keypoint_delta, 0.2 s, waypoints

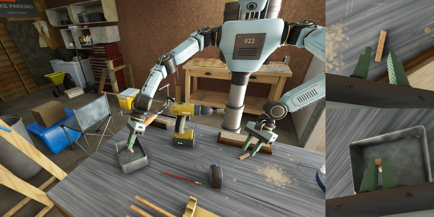R -184 487 526, -36 83 -43, -48 23 85, 9. L 357 535 510, -40 90 -18, -43 0 90, 30. Camera 568, -3 50 87, 100 6 0

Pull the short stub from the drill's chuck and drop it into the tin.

R501509500495502507503498492 L498512500500499499500499499
